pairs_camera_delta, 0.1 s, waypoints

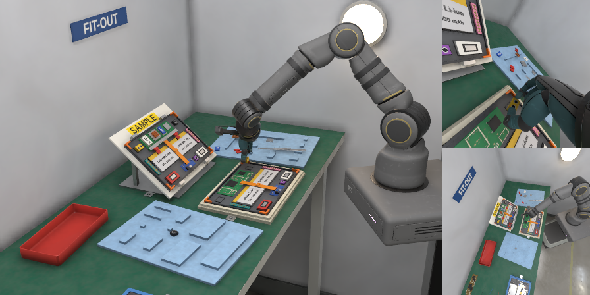R 70 36 1665, -4 91 42, 21 -40 89, 12, tips 14 21 91, 14 55 92, 5 37 53. Base. Camera 764, -3 -91 -41

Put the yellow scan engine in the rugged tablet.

position x=-39 y=+39 z=-82 rotation rx=-0.3 ry=+5.9 rz=+2.5 grip=-12 thumb thumb_x=+1 thumb_y=+4 thumb_z=-1 index index_x=+1 index_y=-5 index_z=-2 middle middle_x=+0 middle_y=+0 middle_z=+0 | base forward=+0 left=+0 turn_left=+0.0
